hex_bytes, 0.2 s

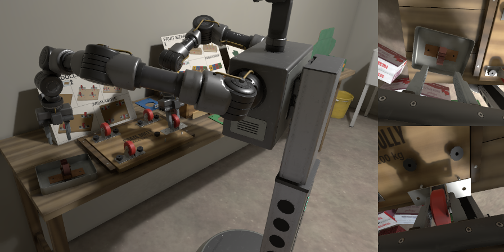R -43 652 1203, 15 97 -17, 74 0 67, 32. L -442 578 926, 0 100 0, 86 0 52, 52. Base. Camera 751, 2 48 88, 100 -4 0

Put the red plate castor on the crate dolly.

8418028F3800800800E94800800800800800800880800800800
